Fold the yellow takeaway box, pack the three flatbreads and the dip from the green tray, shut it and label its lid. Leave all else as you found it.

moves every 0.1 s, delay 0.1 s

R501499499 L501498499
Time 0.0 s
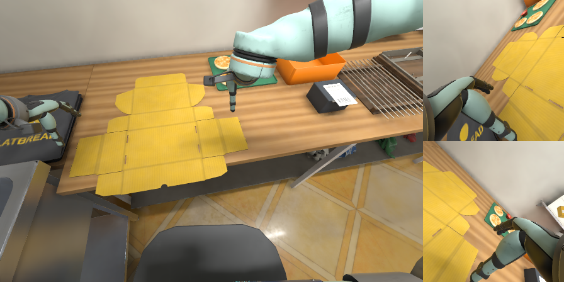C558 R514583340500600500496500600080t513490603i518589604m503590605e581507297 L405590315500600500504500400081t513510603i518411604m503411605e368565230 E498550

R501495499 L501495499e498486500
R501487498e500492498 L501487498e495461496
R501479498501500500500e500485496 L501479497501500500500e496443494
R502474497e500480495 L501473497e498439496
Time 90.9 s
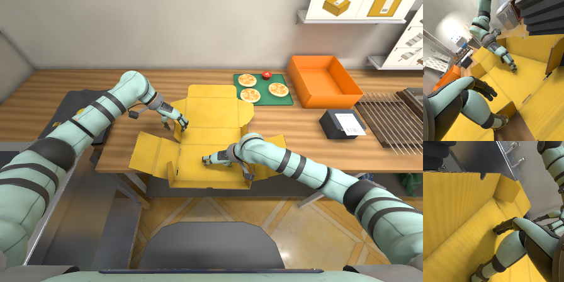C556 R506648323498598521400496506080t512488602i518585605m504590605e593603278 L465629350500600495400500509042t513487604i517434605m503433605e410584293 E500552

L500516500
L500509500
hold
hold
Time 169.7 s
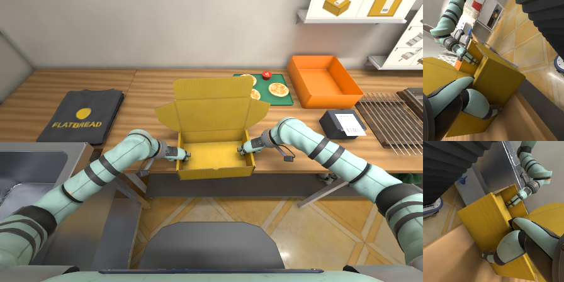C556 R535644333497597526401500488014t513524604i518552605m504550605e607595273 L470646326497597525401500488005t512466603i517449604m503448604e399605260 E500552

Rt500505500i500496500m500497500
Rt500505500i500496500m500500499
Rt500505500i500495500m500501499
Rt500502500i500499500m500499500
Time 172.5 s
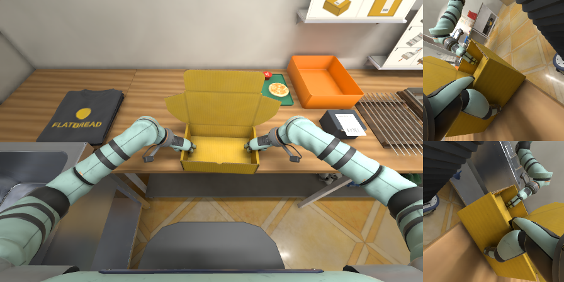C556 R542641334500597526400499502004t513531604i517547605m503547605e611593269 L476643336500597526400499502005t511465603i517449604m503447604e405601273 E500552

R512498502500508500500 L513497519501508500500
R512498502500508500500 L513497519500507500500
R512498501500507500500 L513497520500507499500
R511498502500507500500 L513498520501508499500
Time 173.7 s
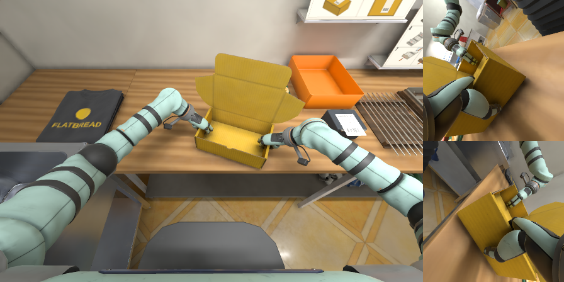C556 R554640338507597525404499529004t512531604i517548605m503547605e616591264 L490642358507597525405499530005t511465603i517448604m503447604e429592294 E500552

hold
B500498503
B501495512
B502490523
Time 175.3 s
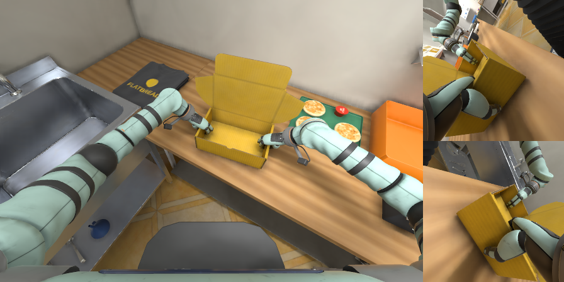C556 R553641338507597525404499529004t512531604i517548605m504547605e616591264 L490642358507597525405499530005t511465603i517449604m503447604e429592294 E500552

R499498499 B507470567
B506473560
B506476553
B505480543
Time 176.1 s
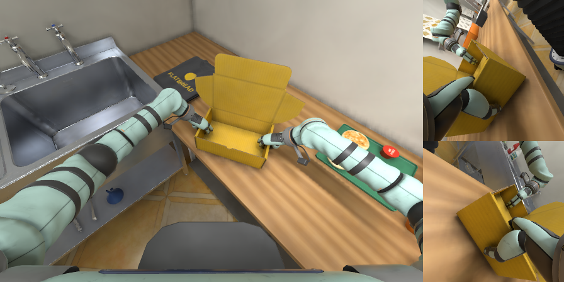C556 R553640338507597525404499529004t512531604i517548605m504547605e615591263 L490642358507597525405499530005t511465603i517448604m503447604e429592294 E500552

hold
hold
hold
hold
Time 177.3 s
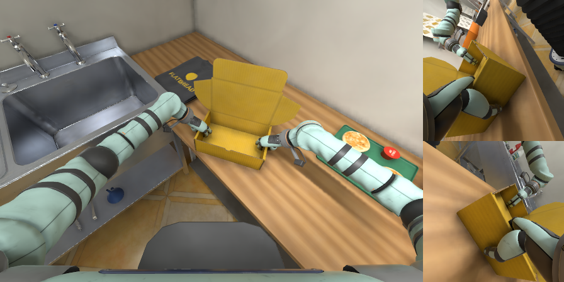C556 R552644338507597525404500529004t512530604i517547605m504547605e614593264 L489646357507597524404500529005t512466604i518449605m503448604e430593293 E500552

L499499499
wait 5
L499498499
hold
Rt501516494i500489496 Lt502486494m501504499
Rt501508497i500495498m500496498 Lt501493497i499505498m501502499
Rt500499500i500501500m500501500 Lt500501500i500499500m499500500
Lm499499500
Rt500499500i500502500m500502500 L499499499t500501500i500498500m499498500
Rt500498500i500502500m500502500 Lt500502500i500498500m500498500
Rt500497500i500503500m500503500 Lt500503500i500497500m500496500
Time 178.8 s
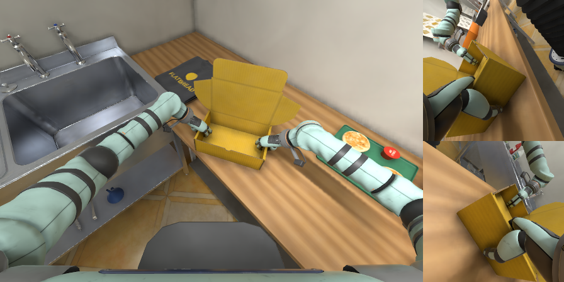C556 R552644338507597525404500529008t512528604i517549605m504549605e614593264 L489646357507597524404500529009t512468604i518447605m503446605e430593293 E500552

Rt500491500i500510500m500510500 Lt500514500i500491500m500491500
Rt500489500i500512500m500512500 Lt501514500i500490500m501491500
Li500493500m501494500
Ri501505500m499505500 Lt501506500i500498500m501499500
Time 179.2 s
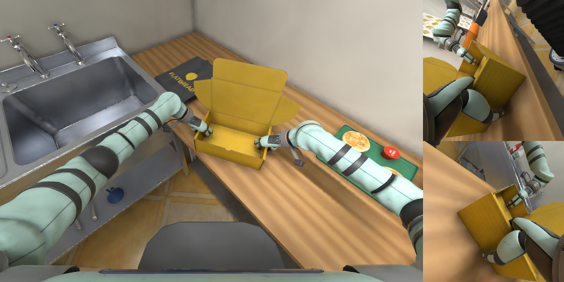C556 R552644338507597525404500529026t512520604i517559605m504559605e614593264 L489646357507597524404500529029t512479604i518438605m503438605e430593293 E500552

hold
hold
hold
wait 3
R499490499 L498490498
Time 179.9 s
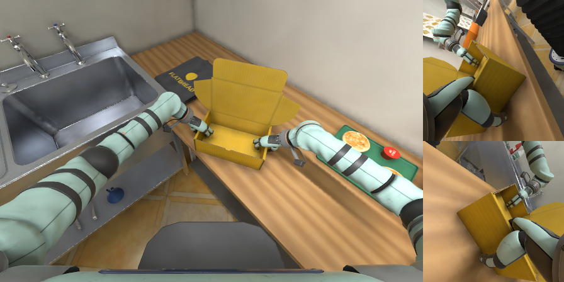C556 R552644338507597525404500529033t512516604i518562605m503562605e614593264 L489646357507597524404500529033t513483604i518438605m504438605e430593293 E500552

R499476497 L497476497
R500465495 L495464496500499500500
R503459493499501501500 L492457496499498500500
R510460490498505502500 L485456498495496499500
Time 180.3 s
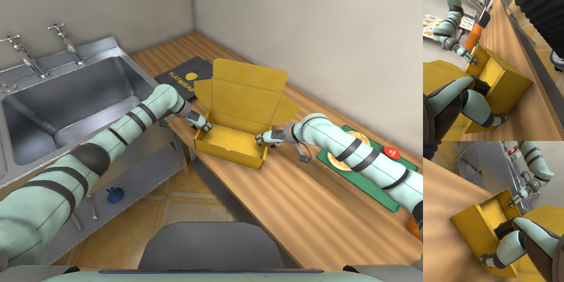C556 R553631337507597524404500529033t512516604i518562605m503562605e619586265 L487632356507597524404500527033t513483604i518438605m504438605e423590294 E500552

R519466487495510503500 L475459502490493498500
R529473485492515505500 L466464506485490498500
R539480483490519506500 L458469509481486497500
R545485481489522506500e521470469 L467477507485488498500
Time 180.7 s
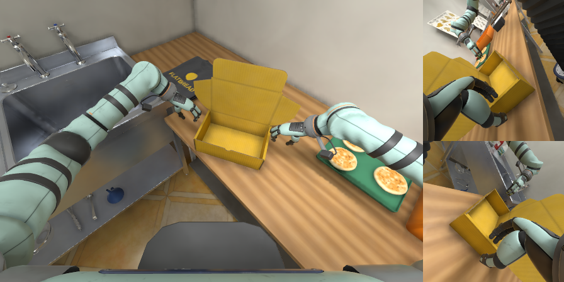C556 R566619330505599513413498549033t512516604i518562605m503562605e629574257 L473617358508600505401507511033t513483604i518438605m504438605e415580296 E500552

R546486480489523506500e518467468 L485489503
R534490485491517505500e512473477
R515495493496508502500e504488492 L500498499500500500500
hold
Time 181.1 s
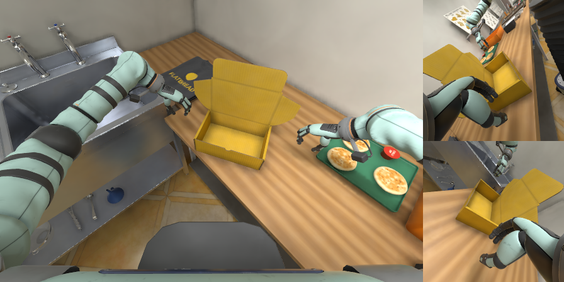C556 R579616325500600500427500569033t512516604i518562605m503562605e634563247 L470614359508600500401508506033t513483604i518438605m504438605e414578298 E500552

hold
hold
hold
hold
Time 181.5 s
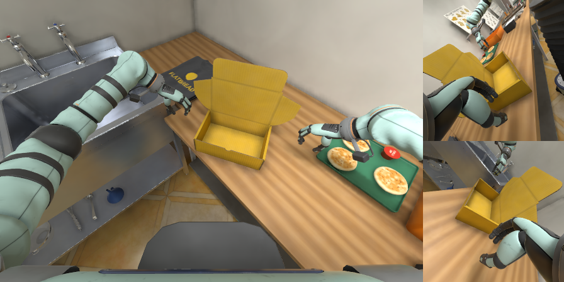C556 R580616324500600500428500569033t512516604i518562605m503562605e634563247 L470614359508600499401508506033t513483604i518438605m504438605e414578297 E500552

R500498497 L499498497
L498499497
hold
hold
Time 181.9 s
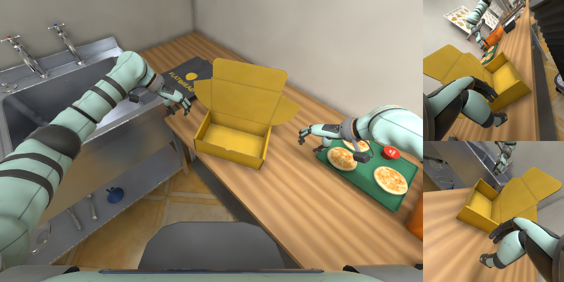C556 R580616324500600500427500569033t512516604i518562605m503562605e634563247 L469614358508600500401508506033t513483604i518438605m504438605e413578297 E500552

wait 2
Lt500506501i500492500m500497500
Lt500521501i500476498m500484500
Lt500537493i500461490m500470496
Lt500540486i500462487m500458488
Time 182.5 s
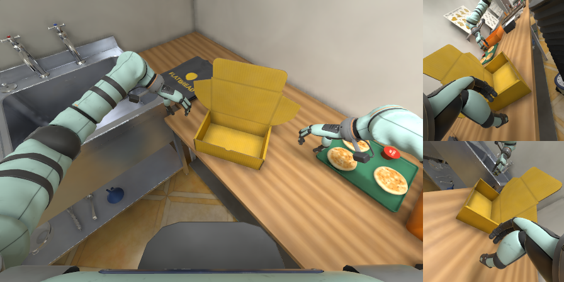C556 R580616324500600500427500569033t512516604i518562605m503562605e634563247 L469614358508600499401508506055t513495606i518424605m504430605e413578297 E500552

Lt499529484i500473486
Lt500516489
Lt500507494m500491494
hold
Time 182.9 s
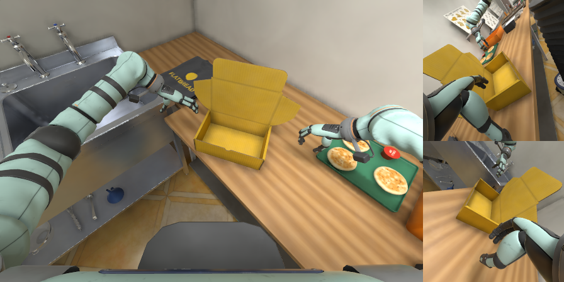C556 R580616324500600500427500569033t512516604i518562605m503562605e634563247 L469614358508600499401508506081t512529591i518391590m504393594e413578297 E500552

hold
Rt500495501i500508500m500504500
Rt500479500i500524497m500517499 Lt500500499
Rt499464494i500535492m500529496
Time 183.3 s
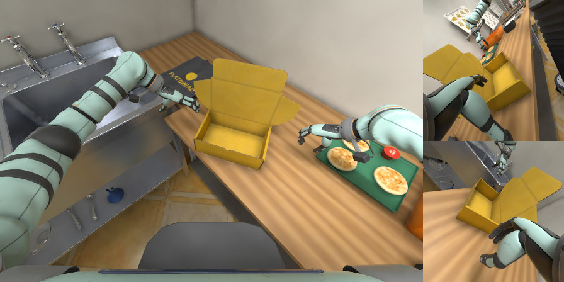C556 R580616324500600500427500569037t512514605i518566605m503564605e634563247 L469614358508600499401508506081t513531589i518390590m504390591e413578297 E500552

Rt501461487i500539485m500541488
Rt500471486i500528487
Rt500483488i500516491
Rt501492493i500506496m500510494
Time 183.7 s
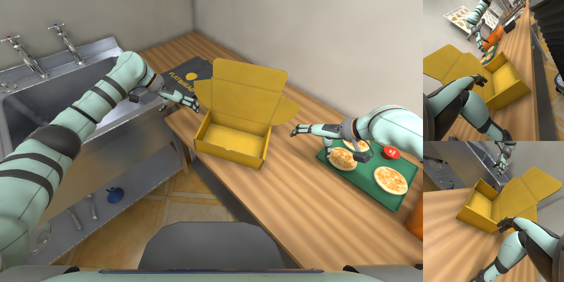C556 R580616324500600500427500569080t512474595i518607592m503604596e634563247 L469614358508600499401508506081t513531589i518390590m504390591e413578297 E500552

Rt501497496m500505496
Rt501499498 L499498498
R499497499 L499497498
Re501502501 L499497499e499503503
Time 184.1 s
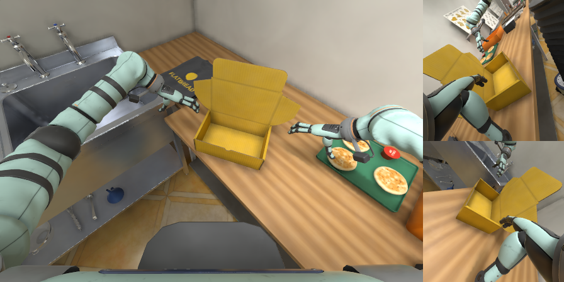C556 R580616324500600500427500569080t513469589i518610590m503610591e634563247 L469614358508600499401508506081t513531589i518390590m504390591e413578297 E500552

Re502503502 Le497507504
R500498499e502503502 Le495510505
Re503501502 Le494510506
Re502501502 Le494511506
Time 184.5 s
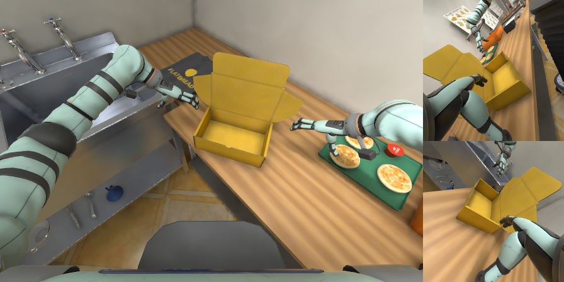C557 R580610322500600500427500569080t513469589i518610590m503610591e635558245 L470608356508600500401508506081t513531589i518390590m504390591e411576296 E500552

Re502501502 Le494511507
R499498498e501501502 Le495511507
Re501501502 L499499499e496510506
R499499499e500501502 L500499499e498507505
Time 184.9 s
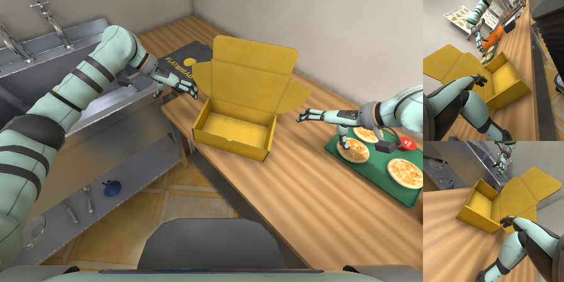C559 R580601318500600500428500569080t513469589i518610590m503610591e636548241 L470599352508600500401508506081t513531589i518390590m504390591e408572295 E500552

Le499504503
hold
hold
hold
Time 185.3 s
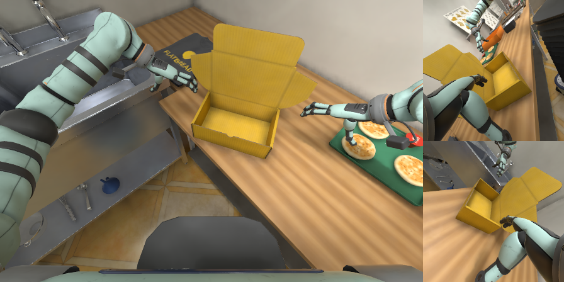C559 R580597317500600500427500569080t513469589i518610590m503610591e636545240 L470596351508600500401508506081t513531589i518390590m504390591e407570294 E500552

hold
hold
E498500
E482493
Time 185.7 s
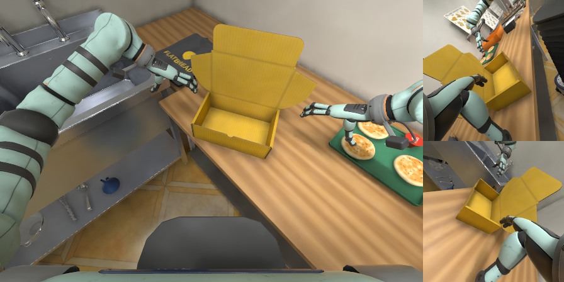C559 R580598317500600500427500569080t513469589i518610590m503610591e636545240 L470596351508600499401508506081t513531589i518390590m504390591e407570294 E500552

E452482
E420470
E400463
E400463
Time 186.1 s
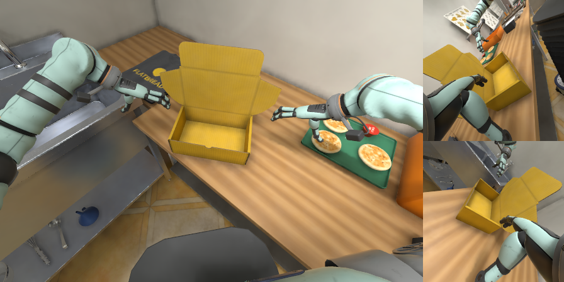C553 R553600333500600500411500546080t513469589i518610590m503610591e628547275 L438598336508600502403508479081t513531589i518390590m504390591e393572264 E484546

E421470
hold
hold
hold
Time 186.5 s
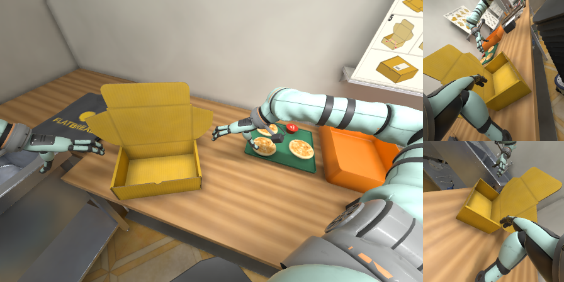C546 R523602342500600500402500521080t513469589i518610590m503610591e611550305 L412601314507600504412508454081t513531589i518390590m504390591e388575233 E468540

hold
hold
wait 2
R501499500500501500500
R504501509501506500500e502512499
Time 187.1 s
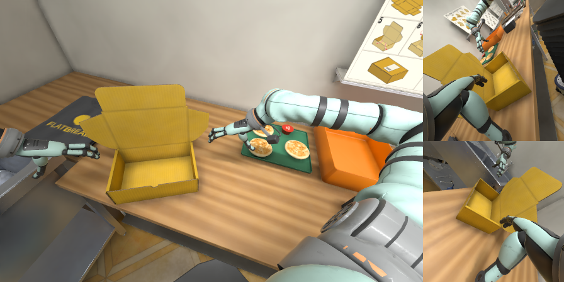C546 R523603342500600500402500521080t513469589i518610590m503610591e611550306 L411601313507600504412508453081t513531589i518390590m504390591e388575232 E468540

R513505527502515501500e502529497
R528512545502526502500e504544491
R548520555502538501500e505556482
R567528552500545500500e503558475
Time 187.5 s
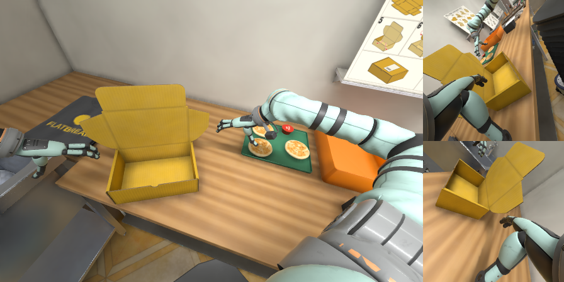C546 R535608360498600502417497556080t513469589i518610590m503610591e613567302 L411601313508600504412508453081t513531589i518390590m504390591e388575232 E468540

R573531538499544499500e502549472
R560526521499534498500e500534478
R534514508499518498500e499518488
R512503501500506498500
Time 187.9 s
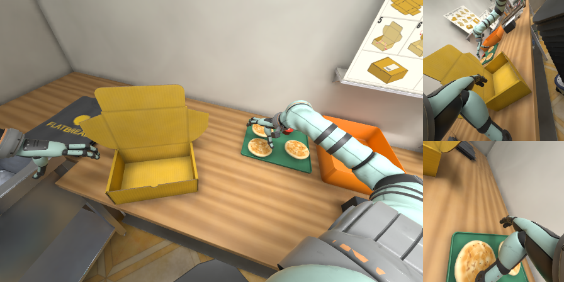C546 R558619372499600499452500588080t513469589i518610590m503610591e613582292 L411601313507600504412508453081t513531589i518390590m504390591e387575232 E468540

hold
hold
hold
hold
hold
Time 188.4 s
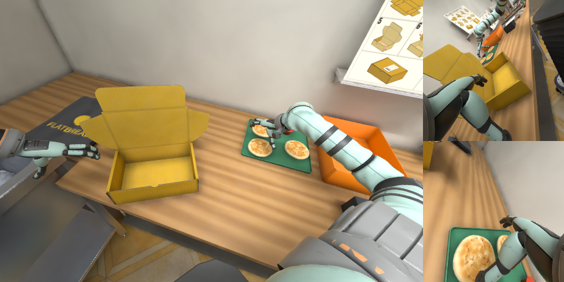C546 R559620372500600500453500588080t513469589i518610590m503610591e613582292 L411601313507600504412508453081t513531589i518390590m504390591e388575232 E468540

R499498499
hold
hold
hold
R502510499t500502502i500498501
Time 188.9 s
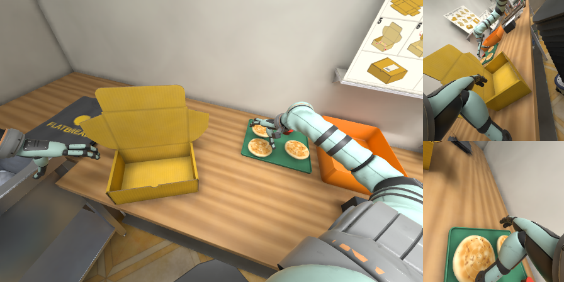C546 R559620372500600500453500588080t513469589i518610590m503610591e613582292 L411601313507600504412508453081t513531589i518390590m504390591e388575232 E468540

R504522500501501500500t500509507i500492505m500496502
R503525500t500503503i500498502m500499501
R501522499t500511507i499492504m500495502
R500518499t500497498i500502499m500500501
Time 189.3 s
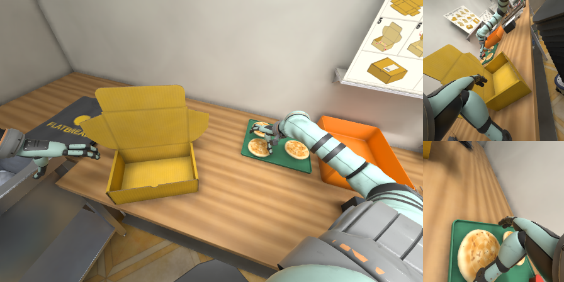C546 R560630373500600500454500589080t513475593i518606593m503608592e611588290 L411601313507600504412508453081t513531589i518390590m504390591e388575232 E468540

R500514499t500502502i500496502m500499501
R500507498t500510505i500492504m500496502
R500501498t500496498i500502499m500500501
hold
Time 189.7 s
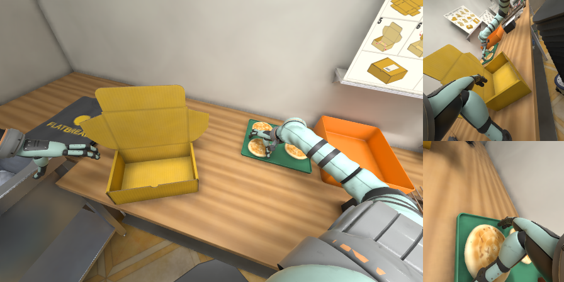C546 R560634373500600500454500589080t513480597i518600596m503605594e610591289 L411601313507600504412508453081t513531589i518390590m504390591e388575232 E468540

hold
Rt500499500i500499502m500498502
Rt500507505i500492506m500492506
Rt500511507i500488508m500488508
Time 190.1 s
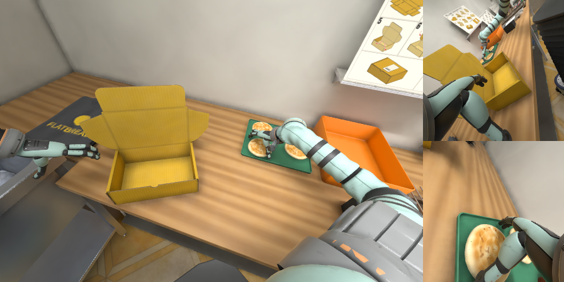C546 R560635373500600500454500589080t513474594i518604595m503605596e610591289 L411601313507600504412508453081t513531589i518390590m504390591e388575232 E468540

Rt500511506i500486508m500488508
Ri500489506m500488506
Ri500496503m500495503
Rt500504502i500496502m500494502
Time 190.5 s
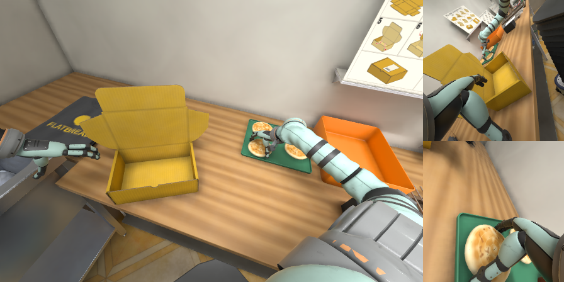C546 R560634373500600500454500589080t513483600i517592603m503593604e610591289 L411601313507600504412508453081t513531589i518390590m504390591e388575232 E468540

Rt500506504
Rt500504502i500493503m500496501
Rt500519504i500482505m500489502
Rt501536503i500471504m500481501
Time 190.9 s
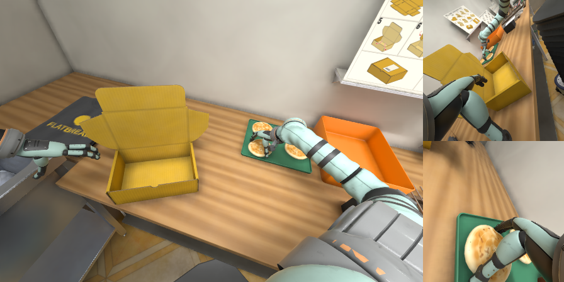C546 R560634373500600501454500589080t513486602i517587605m503591604e610591289 L411601313507600504412508453081t513531589i518390590m504390591e388575232 E468540

Rt501536503i500472502m500481501
Rt500524501i500481501m500488501
Rt500509501i500491499m500495500
Ri500494497m500493499
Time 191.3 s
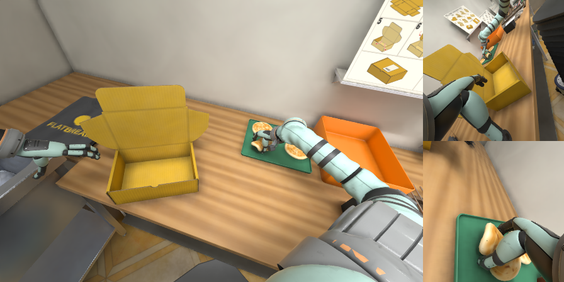C546 R560634373500600501454499589046t514513606i517568608m504576606e610591290 L411601313507600504412508453081t513531589i518390590m504390591e388575233 E468540

Rt499491500i500500498m500496499
Rt499489499i500500499m500493500
Rt499491499
hold
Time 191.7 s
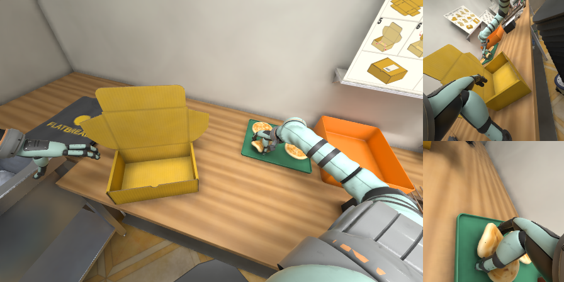C546 R560634373500600500454500589058t513500605i517569606m504573606e610590290 L411601313507600504412508453081t513531589i518390590m504390591e388575232 E468540

hold
hold
Rt500504500
hold
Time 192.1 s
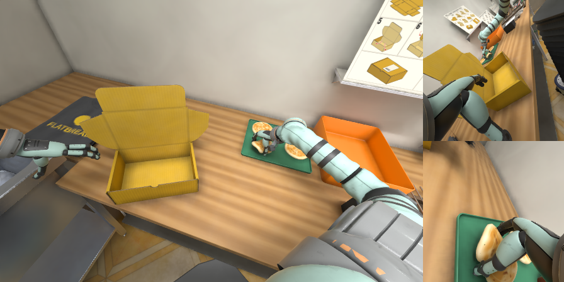C546 R560634373500600501454499589060t513498605i517569606m504573606e610591289 L411601313507600504412508453081t513531589i518390590m504390591e388575232 E468540

hold
hold
hold
hold
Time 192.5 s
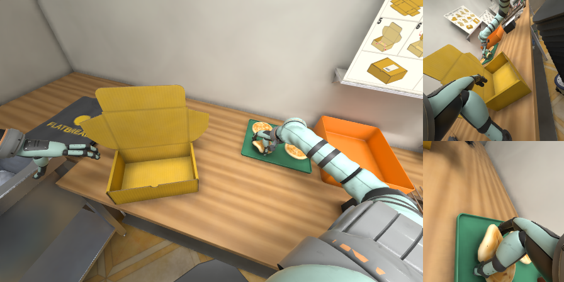C546 R560634373500600501454499589060t513498604i517569606m504573606e610591289 L411601313507600504412508453081t513531589i518390590m504390591e388575232 E468540

hold
hold
hold
hold
R499487498
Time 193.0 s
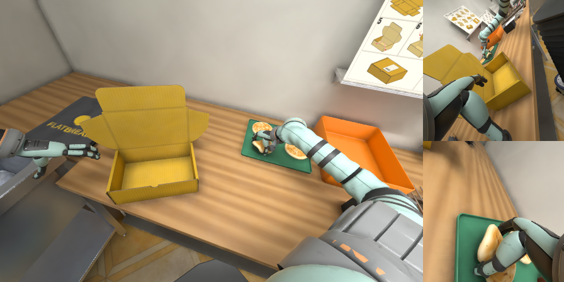C546 R560634373500600501454499589060t513498604i517569606m504573606e610591289 L411601313507600504412508453081t513531589i518390590m504390591e388575232 E468540

R497474497499499500500
R493465494500498500500e506484507
R488461490500496500500e506483507
R483457487500495500500
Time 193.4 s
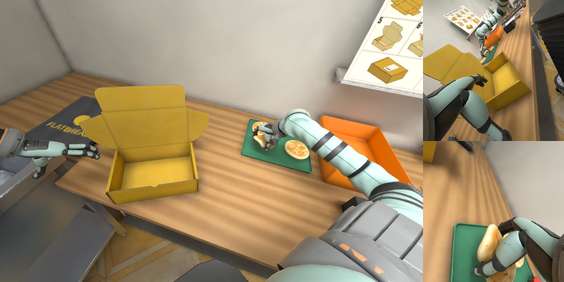C546 R557621370500600501451500587059t513498604i517569606m504572606e613584291 L411601313507600504412508453081t513531589i518390590m504390591e387575232 E468540

R478456484500493500500
R472462479500490500500
R466471475499488500500
R458481470499484500500e494490515
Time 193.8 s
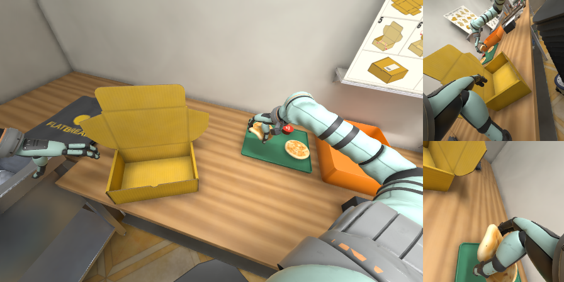C546 R546605362501600501440500580059t513498604i517569606m504572606e615573296 L411601313507600504412508453081t513531589i518390590m504390591e387575232 E468540

R452489466499482501500e490497517
R449492465500481501500e485499521
R447494467500482501500e480500526
R445495473499486501500e471505532
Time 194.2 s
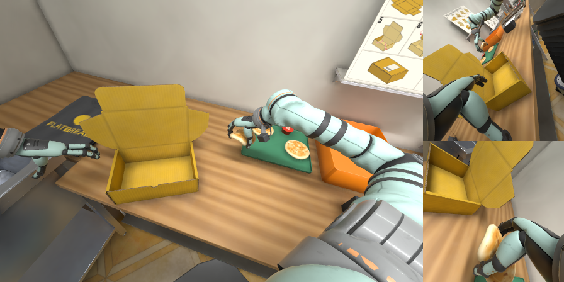C546 R524602348501600501421500561059t513498604i517569606m504572606e609572304 L411601313507600504412508453081t513531589i518390590m504390591e388575232 E468540

R442497479499489501500e461512536
R440497483500491501500e452515537
R439498485500492501500e446518534
R438498486500492501500e441519529
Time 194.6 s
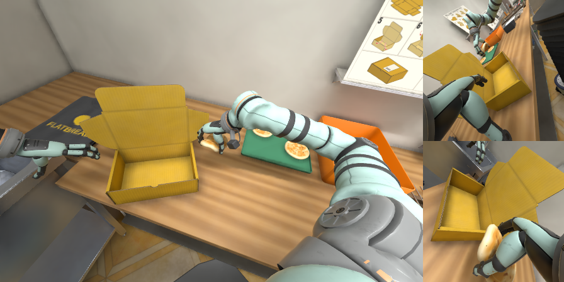C546 R499602340501600500413501549059t513498604i517569606m504572606e590578319 L411601313507600504412508453081t513531589i518390590m504390591e388575232 E468540

R438498486500492501500e439516524 L500498498
R440500486500493501500e440514518
R443504486500494501500e443514511
R451513488501496501500e452517502
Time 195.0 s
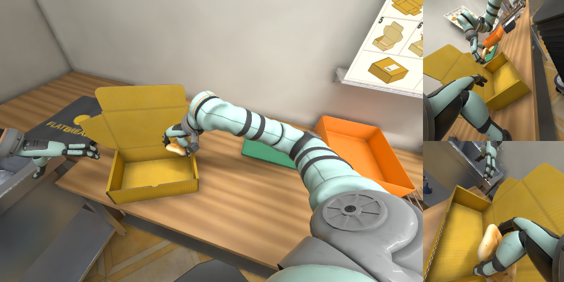C546 R474603334501600500408501540059t513498604i517569606m504572606e565584327 L411601313507600504412508453081t513531589i518390590m504390591e388575232 E468540

R459522490501498501500
R466530491
R470534492
R475535493
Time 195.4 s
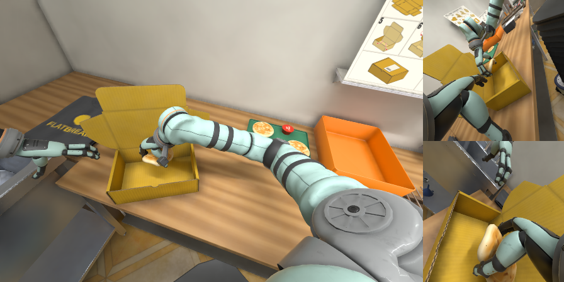C546 R458616331501600500408501539059t513498604i517569606m504572606e551592324 L411601313507600504412508453081t513531589i518390590m504390591e388575232 E468540

R481533495
R487530496
R493527497
R497521498
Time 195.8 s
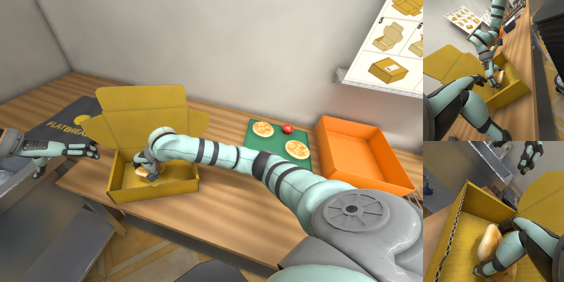C546 R452630329501600500408500539059t513498604i517569606m504572606e546599319 L411601313508600504412509453081t513531589i518390590m504390591e388575232 E468540

R499515498
R500508499
hold
hold
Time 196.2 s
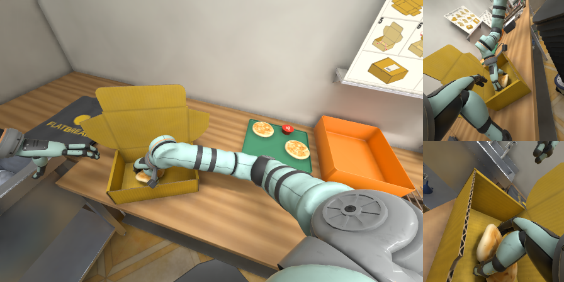C546 R451634329500600501408500538059t513498604i517568606m504571606e546601318 L411601313508600504412509453081t513531589i518390590m504390591e388575232 E468540

hold
hold
R501498500500500500500
hold
